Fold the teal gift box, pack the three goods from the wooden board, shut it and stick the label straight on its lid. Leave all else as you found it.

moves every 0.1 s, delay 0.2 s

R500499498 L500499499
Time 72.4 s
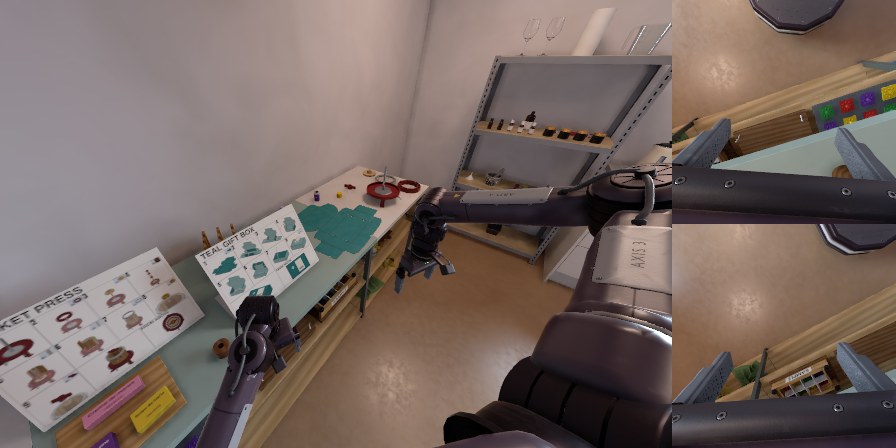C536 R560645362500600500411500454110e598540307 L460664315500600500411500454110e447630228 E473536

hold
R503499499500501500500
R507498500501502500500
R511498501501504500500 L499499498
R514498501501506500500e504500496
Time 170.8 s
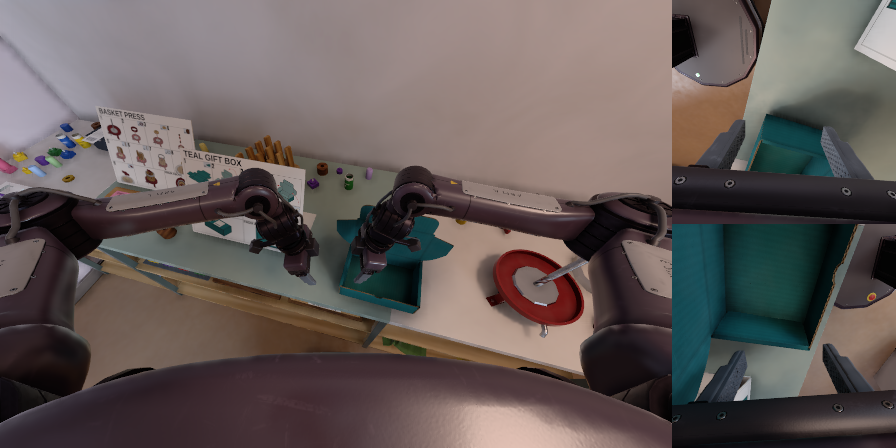C554 R514645314474597500500500400080e601568291 L485645314526597500500500600080e398566291 E500554

B505540494
B505543494
B505547494
B506550493
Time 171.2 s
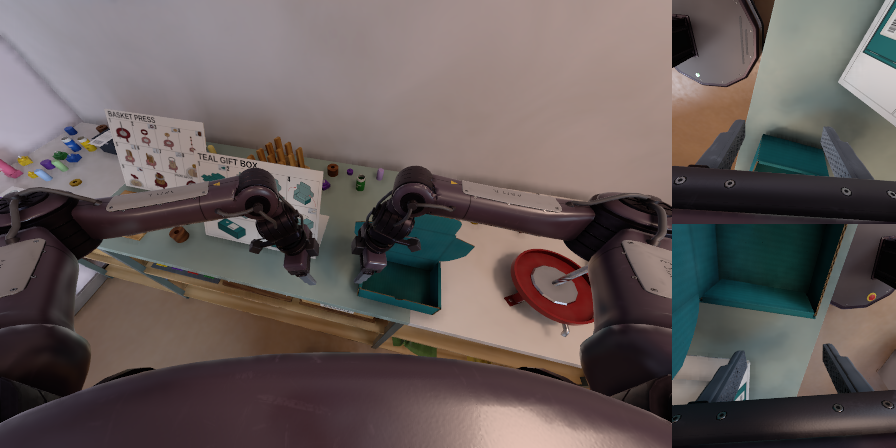C554 R514645314474597500500500400080e601568291 L485645314526597500500500600080e398566291 E500554

B506552493
B506555492
B507558492
B507560492
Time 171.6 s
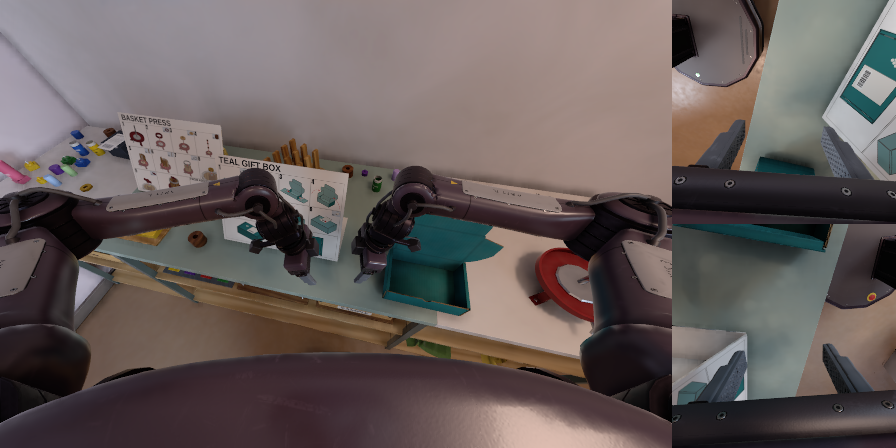C554 R514645314474597500500500400080e601568291 L485645314526597500500500600080e398566291 E500554

B507561492
B508563491
B508565491
B508566491
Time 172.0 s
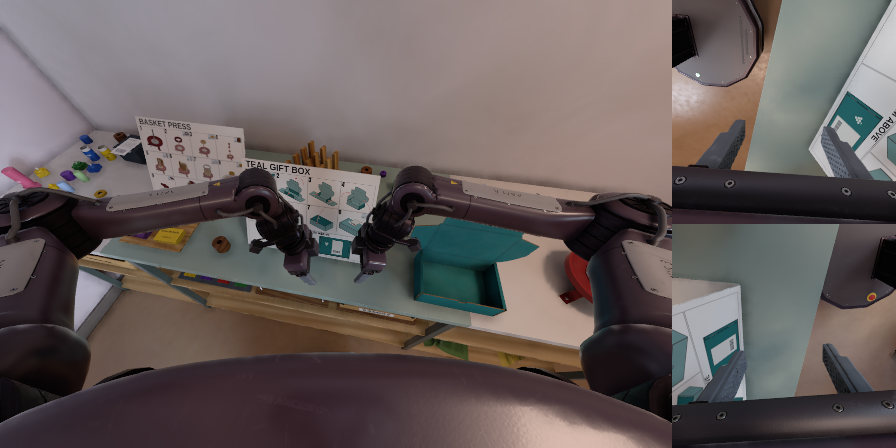C554 R514645314474597500500500400080e601568291 L485645314526597500500500600080e399566291 E500554

B508567491
B508568490
B508569490
B509569490
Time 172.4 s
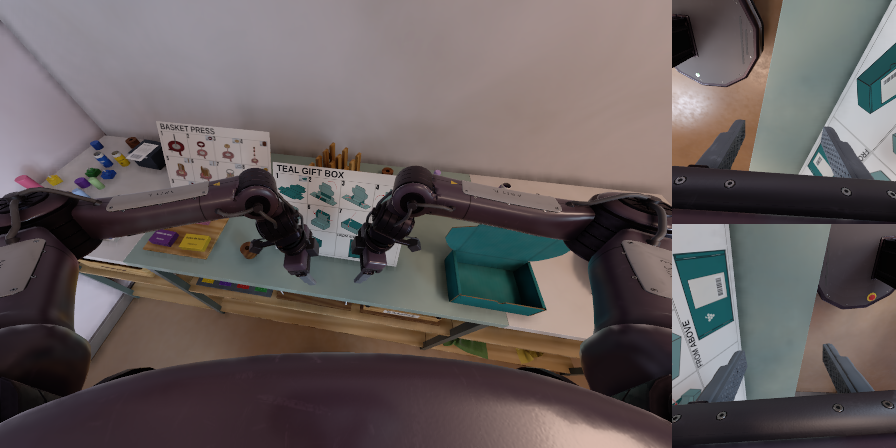C554 R514645314474597500500500400080e601568291 L485645314526597500500500600080e399566291 E500554

B509569491
B508569491
B508569491
R500499498 B508568490
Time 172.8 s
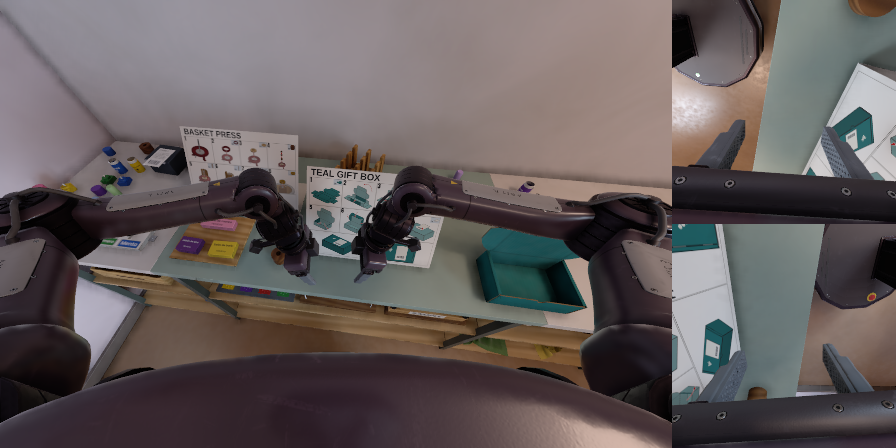C554 R514645314474597500500500400080e598568291 L485645314526597500500500600080e395566292 E500554

B508566490
B508566491
B508564492
B507562491
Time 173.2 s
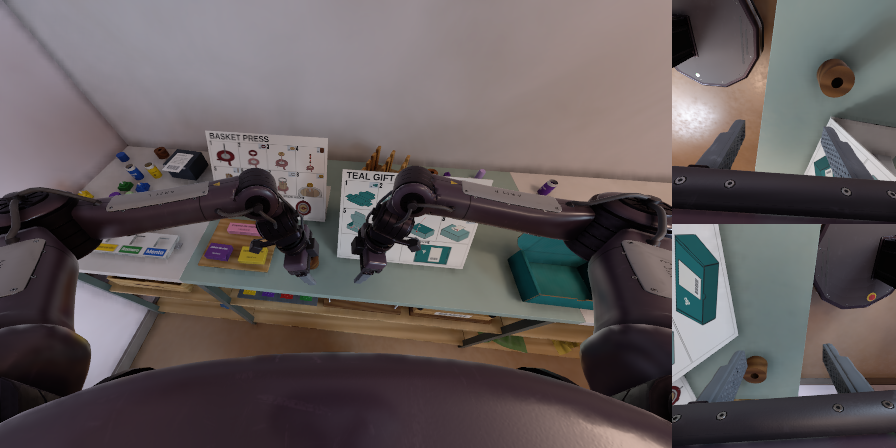C554 R515644314474597500500500400080e602568291 L486645314526597500500500600080e399566291 E500554

B507561491
B507559492
B507556493
B507554493
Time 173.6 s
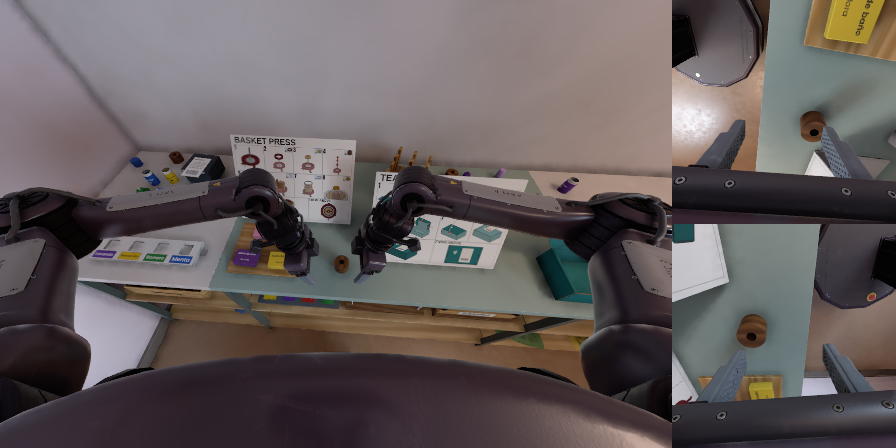C554 R514645314474597500500500400080e601568291 L485645314526597500500500600080e399566291 E500554

B506551493
B505548493
B505545493
B505542494
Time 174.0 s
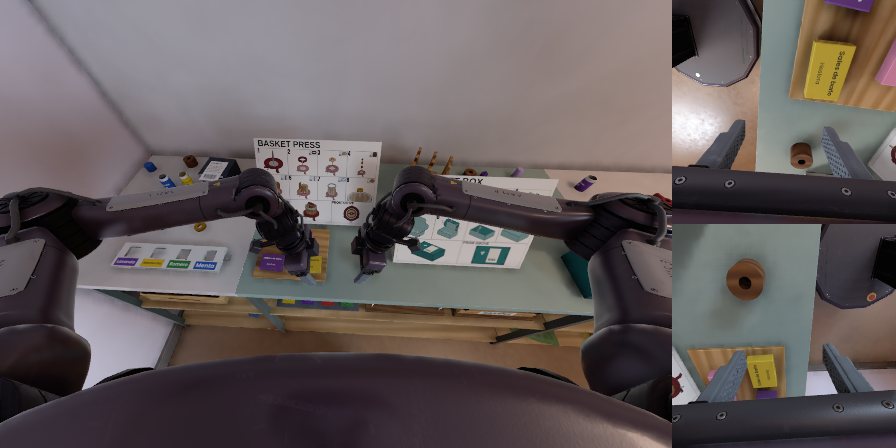C555 R515645314474597500500500400080e599568291 L486645314526597500500500600080e397566291 E500554

B505539495
B504535495
B504531496
B503527496
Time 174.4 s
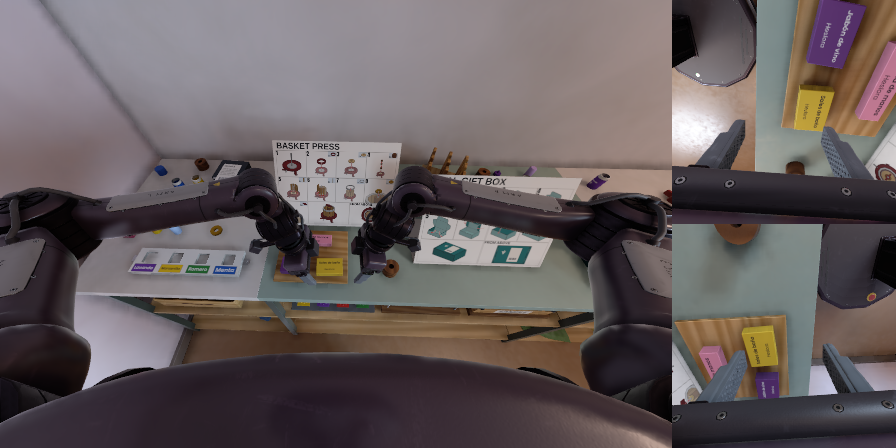C554 R515644314474597500500500400080e602568291 L486645314526597500500500600080e399566291 E500554

B503523497
B502520497
B502516498
B501512498
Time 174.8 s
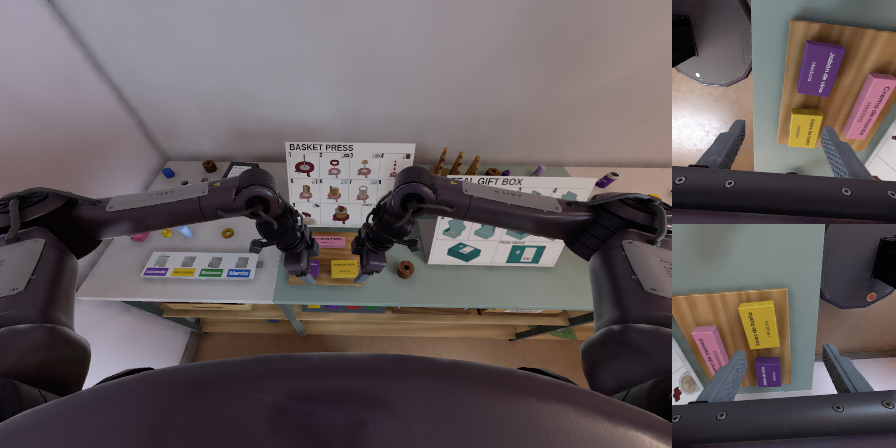C554 R515644314474597500500500400080e602568291 L486645314526597500500500600080e399566291 E500554

B501507499
hold
hold
hold
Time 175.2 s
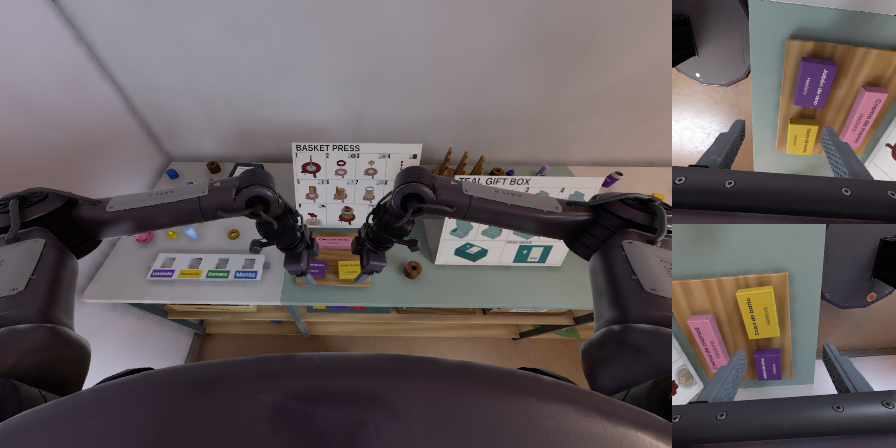C554 R515644314474597500500500400080e602568291 L486645314526597500500500600080e399566291 E500554

hold
hold
hold
R498516508504500500500 L496516509504502500497
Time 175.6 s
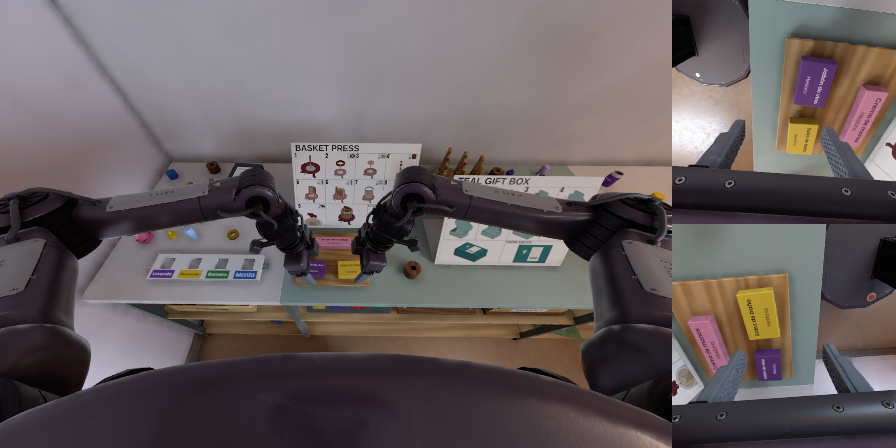C554 R514645314474597500500500400080e601568291 L485645314526597500500500600080e398566291 E500554

R496534518508500500500 L494533519508504499500
R496540522509501500500 L493539522509504499500
R496536520509501500500 L493535521508504499500
R498522511 L495522512506503500500
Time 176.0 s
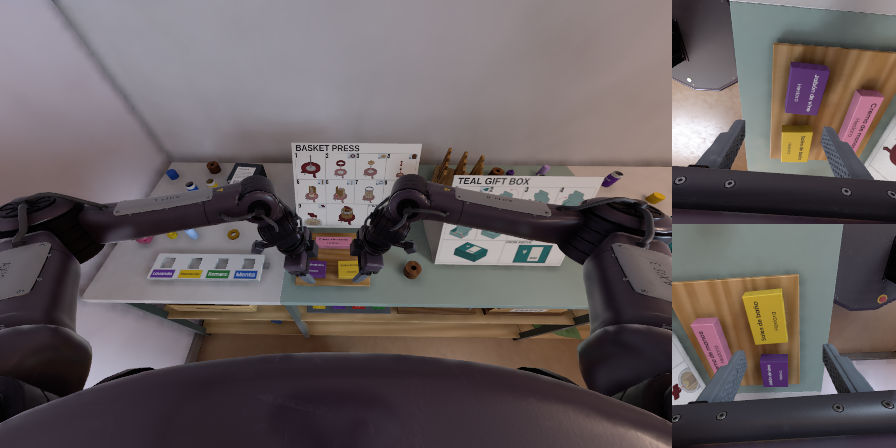C554 R513652318474596505500506400080e600571291 L484652318526596505503494600080e398569290 E500554

R500507502502500500500 L498507503
hold
hold
hold
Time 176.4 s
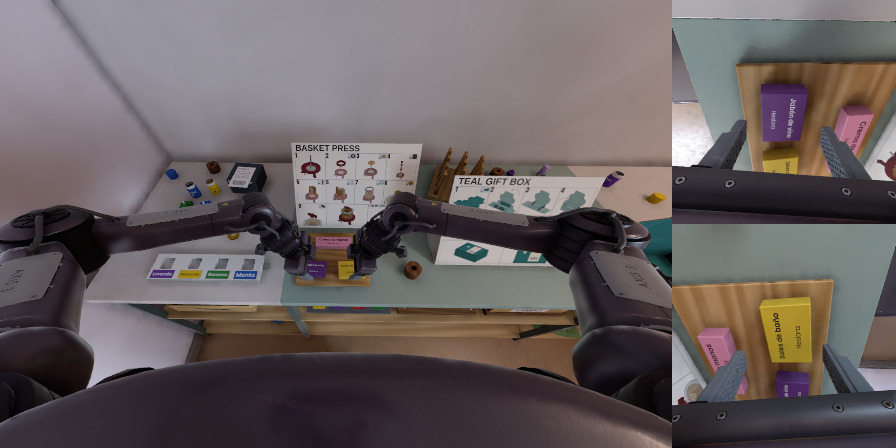C555 R513662323474596513500513401080e598576290 L482662324527596512507486599077e398573288 E500554

hold
hold
hold
L502498499
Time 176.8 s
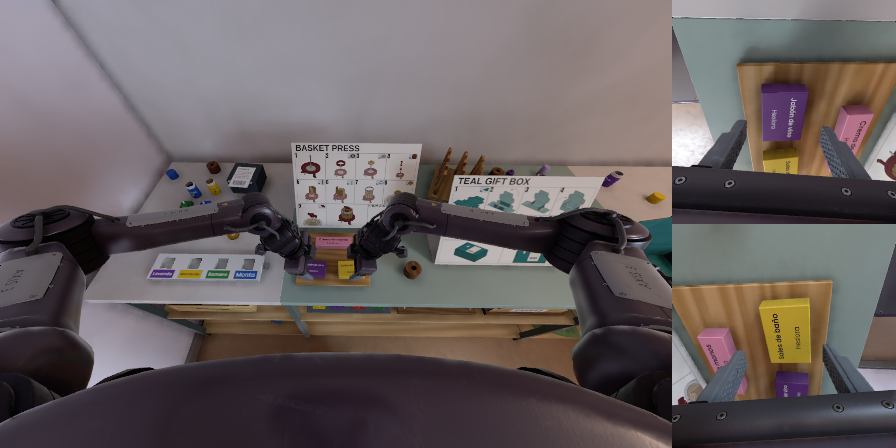C554 R513662324474596513500514401080e598576290 L482662324527596512507486599077e398573288 E500554

R500500498
L501499499
hold
R500499499
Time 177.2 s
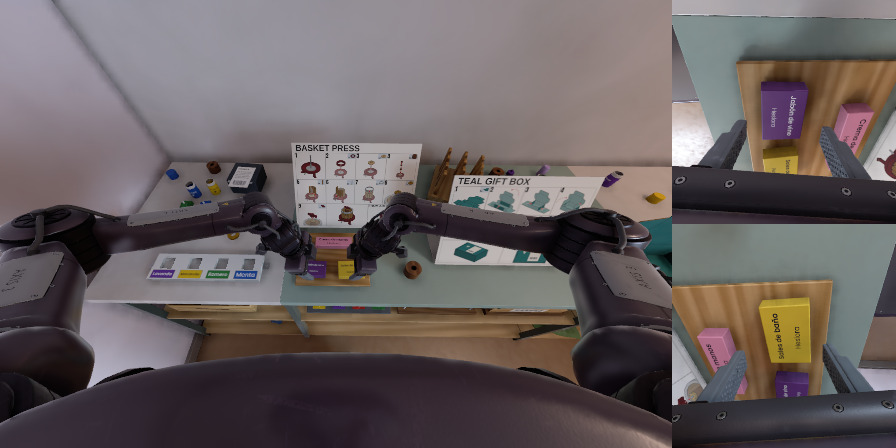C554 R513662324474596513500514401080e598576290 L482662324527596512507486599077e398573289 E500554

R500501499500500500497 L500502499500500500497
R500513499500499500500 L501514500
R500525499 L502525501
R500524499501499500500 L502523501500500500496e507508502
R500514499501499500496 L501514500e504503502
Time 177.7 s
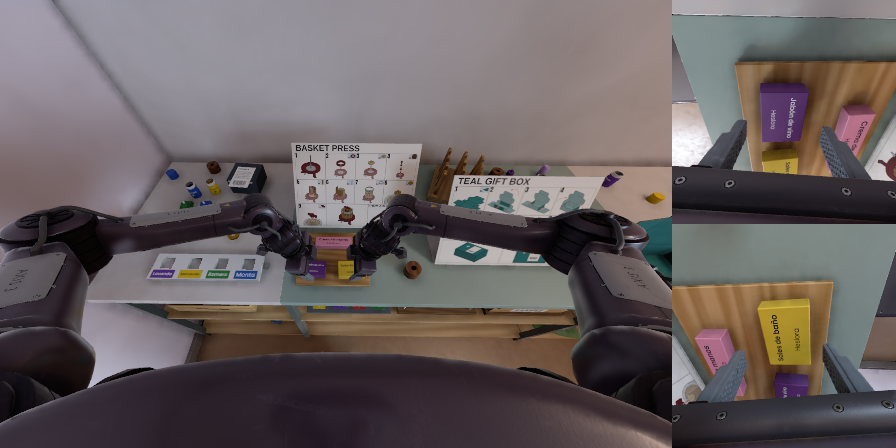C554 R512665324474596513500513401080e598577290 L483665325527596512507486599074e399574289 E500554

R500506499 L500505499
L499501498
hold
R500500499500500500497 L500500499500500500497
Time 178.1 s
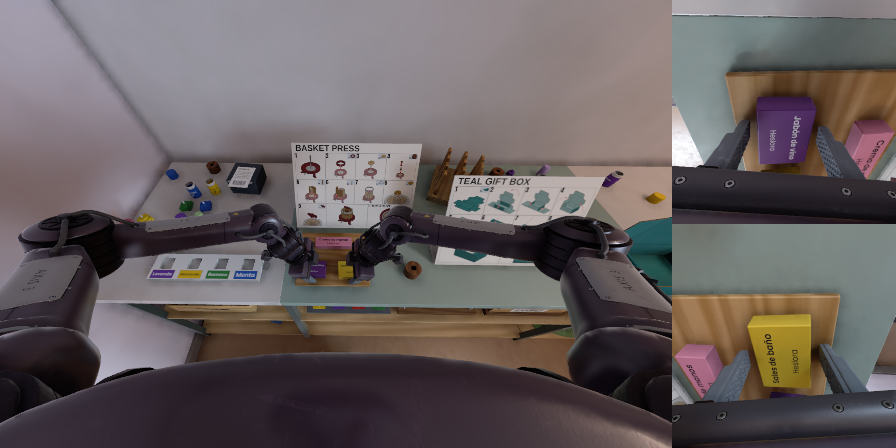C555 R512672323474596513502514401073e597580289 L483672325527596511507486599070e401577289 E500554

hold
R500500499500500500497 L500499499500500500497
hold
R500499499501500500497 L500499499500500500497
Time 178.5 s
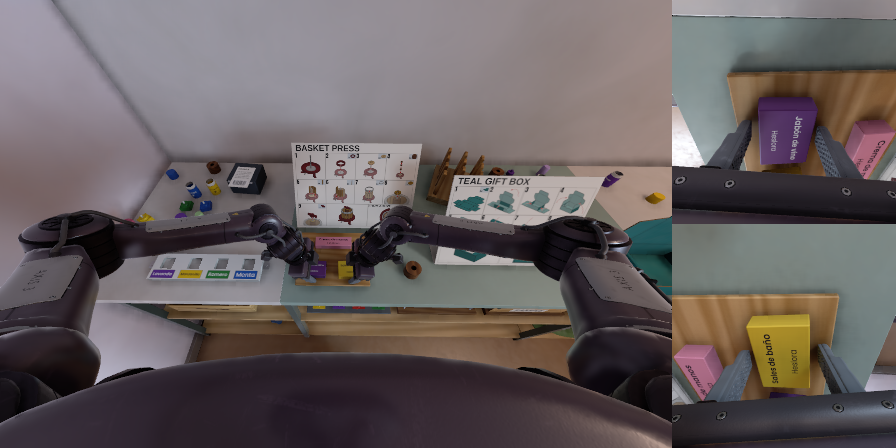C554 R512672323474596513502514401070e597580290 L483672325527596511507486599067e401577289 E500554

hold
R500499499500500500497 L500499500501500500497
hold
R500499499500500500497 L500500499500500500497
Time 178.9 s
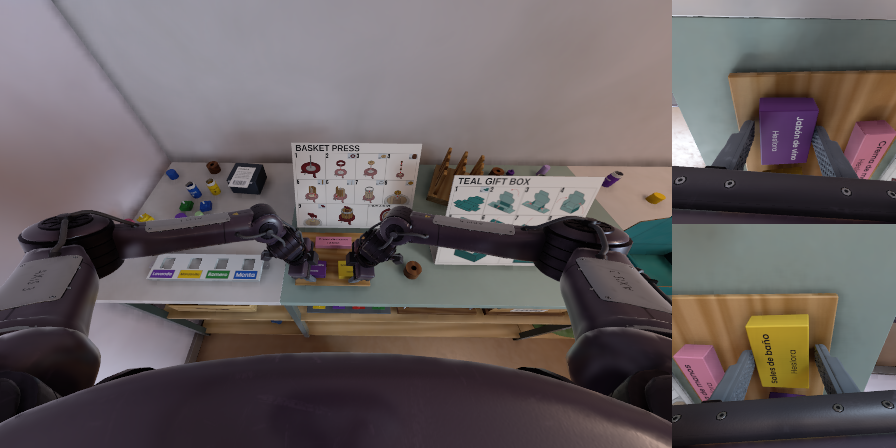C554 R512672323474596513502514401064e597580290 L483672325527596511507487599061e401577289 E500554

hold
R500500499500500500497 L500499499500500500497
hold
R501500499500500500497 L500499499500500500497
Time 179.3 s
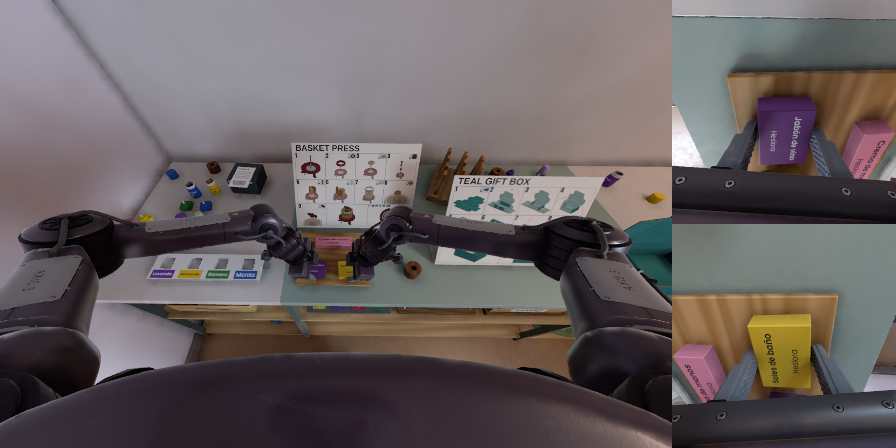C554 R512672323474596513502514401057e597580290 L483672325527596512507486599054e401577289 E500554

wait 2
R500484499500500500497e501491504 L501484499
R500468498e505485504 L501468498
R501459495e507483502 L502459493500498500500
R503458488500501500500e509483500 L505457486500497500500
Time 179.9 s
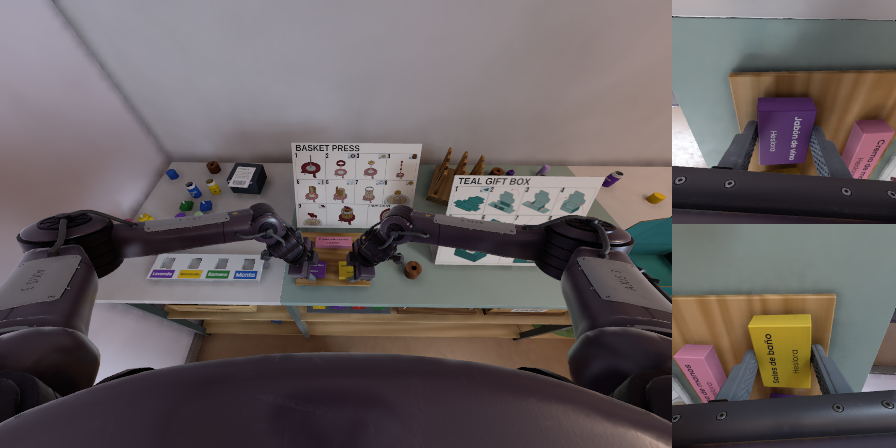C555 R513670323474596513502514401056e597579290 L483670325527596511507486599054e400576289 E500554

R504455484e510482499 L508456482500496500500
R505458484500501500500e509483499 L509459480500495500500
R504475490 L506474487
R501491496
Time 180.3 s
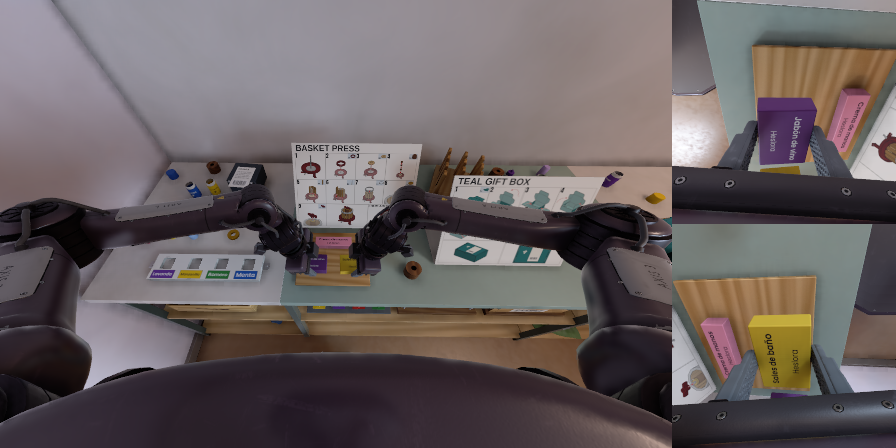C554 R514651319474596513501514401056e602571290 L485651320526596513503486599054e398569289 E500554

hold
hold
hold
hold
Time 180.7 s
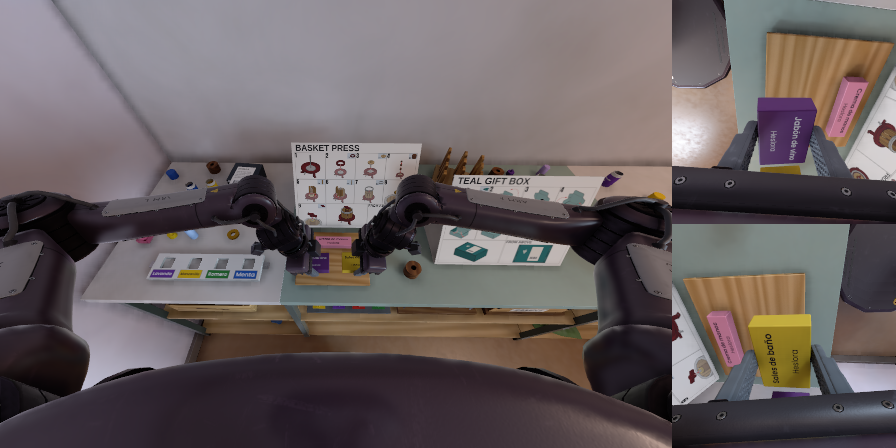C554 R515645317474596513500514401056e603568290 L487645317526596513500486599054e398567290 E500554

R500499497
L500499498
hold
hold
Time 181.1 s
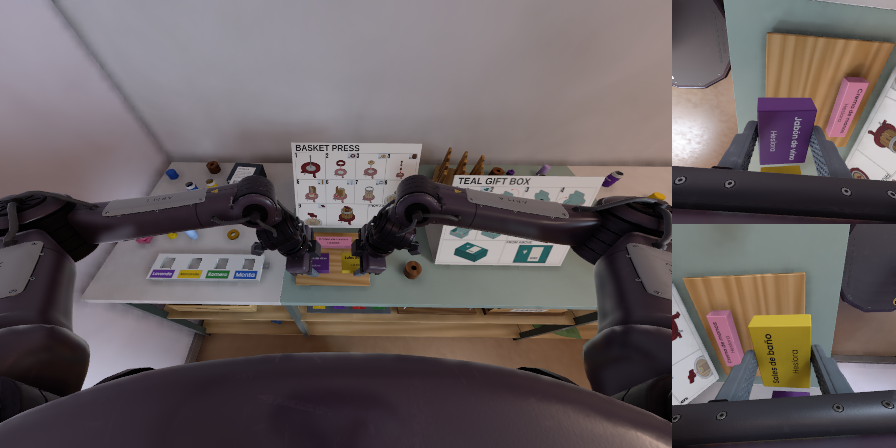C554 R514645316474596513500514401056e603568290 L487645317526596513500486599054e398567290 E500554

hold
hold
B500498500
B500494500
B500489500
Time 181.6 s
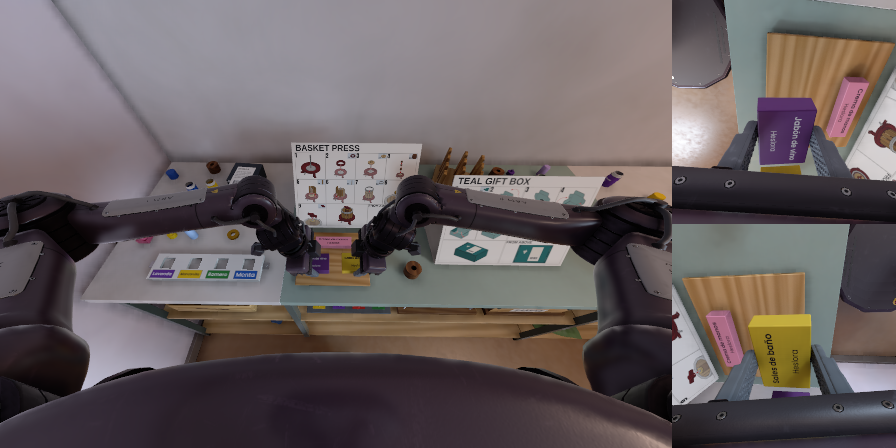C554 R514645316474596513500514401056e603568289 L487645317526596513500486599054e398567290 E500554

B499485500
B499481500
B499478500
B499474500
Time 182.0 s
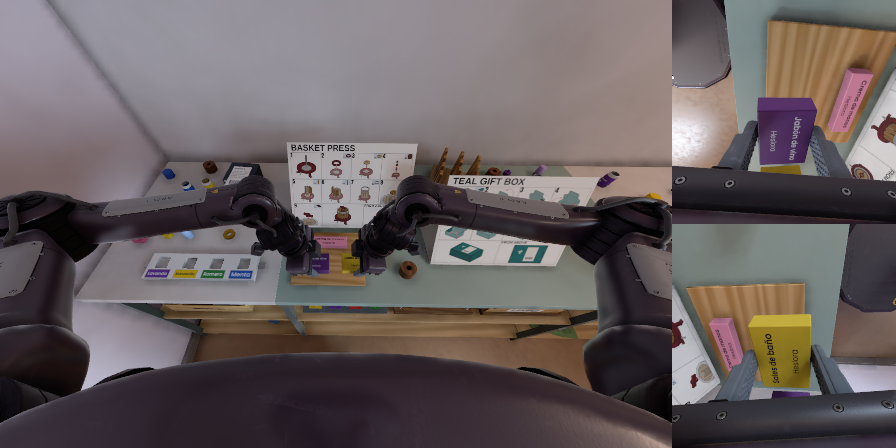C555 R515645316474596513500514401056e603568289 L487645317526596513500486599054e397567290 E500554

B499470500
B499466500
B499462500
B499459500
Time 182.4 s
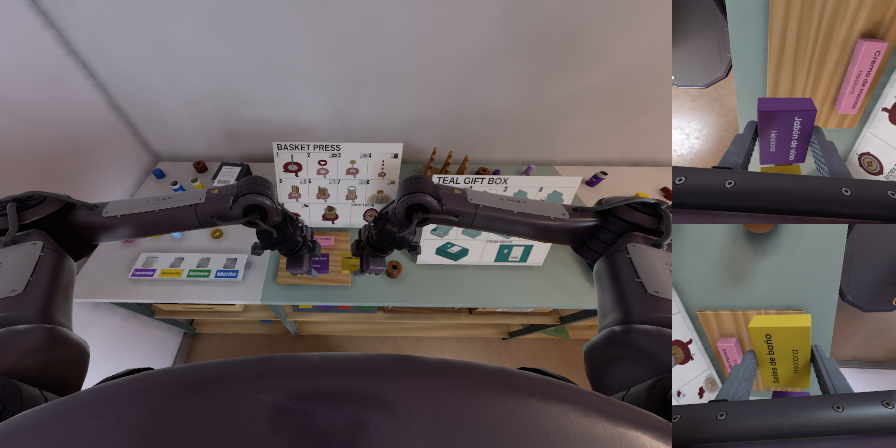C554 R515645316474596513500514401056e602568290 L487645317526596513500486599054e396567290 E500554

B499456500
B499453500
B498449500
B498447500
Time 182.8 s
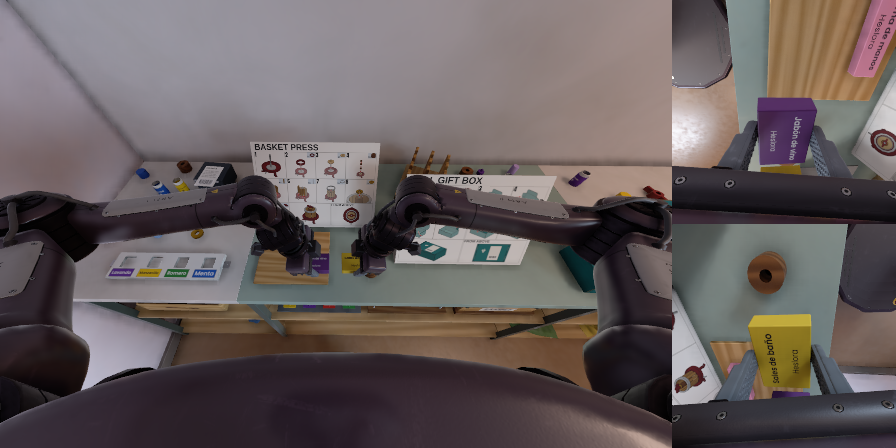C554 R515645316474596513500514401056e601568290 L487645317526596513500486599054e395567290 E500554

B498444501
B498442501
B498440500
B498438500
